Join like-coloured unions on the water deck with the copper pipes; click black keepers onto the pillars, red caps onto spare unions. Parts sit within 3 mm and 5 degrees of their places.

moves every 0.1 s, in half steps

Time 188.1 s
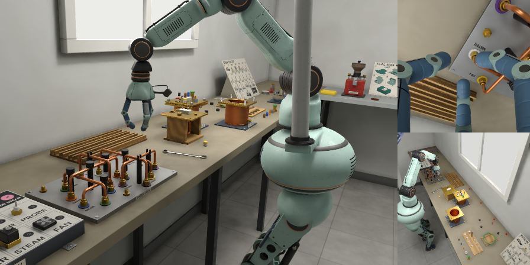C517 R455582538499600499452499412035t500474646i522512646m478512647e528477558

R529476598i500501500
R528474600m501500500
R529474598501498498500i499500500
R531476597
R531476597
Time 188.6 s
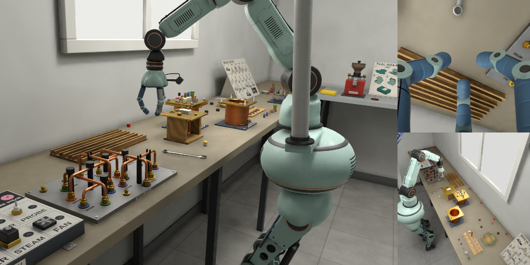C517 R464575568500600499453499412035t500475646i522513646m478512647e537468571

R531476597
R529476595
R528476597
R529476598
R529476598
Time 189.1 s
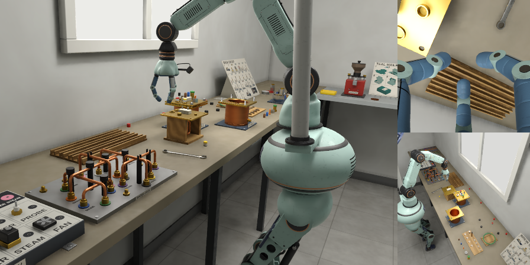C517 R472568595500600500453499412034t500475646i522513646m478512646e545463580

R529478595
R528478593
R523482576
R517486556
R509492528
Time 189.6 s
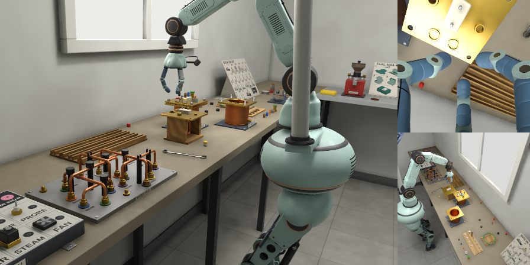C517 R478563614500600500453500412034t500475646i522513646m478512646e550461587

R502498508
hold
hold
hold
B500497500
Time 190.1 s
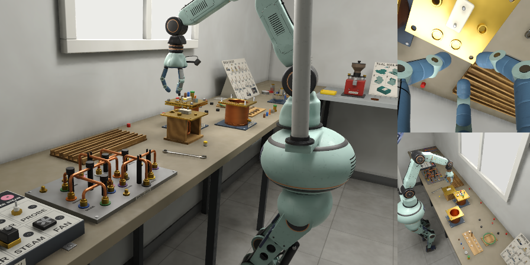C517 R478563615500600500453500412034t500475646i522513646m478512646e550461587

B500492500
B500487500
B500482500
B500477500
B500473499
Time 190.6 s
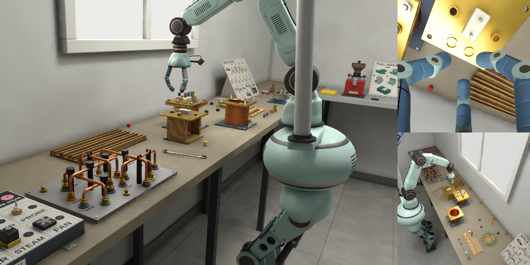C517 R483563623500600500453500412034t500475646i522513646m478512646e554461594

B500469499
B500467500
B500465500
B500464499
B500464499
